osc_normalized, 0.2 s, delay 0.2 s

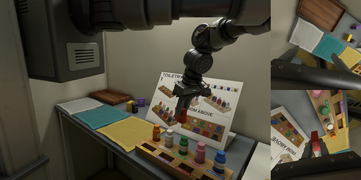R 326 -394 966, 13 23 -97, -87 50 0, 23. L 513 274 1113, 0 0 -100, 0 -100 0, 110. Camera -291 -528 1219, 84 47 -27, 49 -87 -1

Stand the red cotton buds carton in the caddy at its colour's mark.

[-0.186, -0.145, 0.006, -0.008, 0.005, 0.126, 0.60, -0.001, 0.001, 0.000, 0.000, 0.000, 0.000, -1.00]
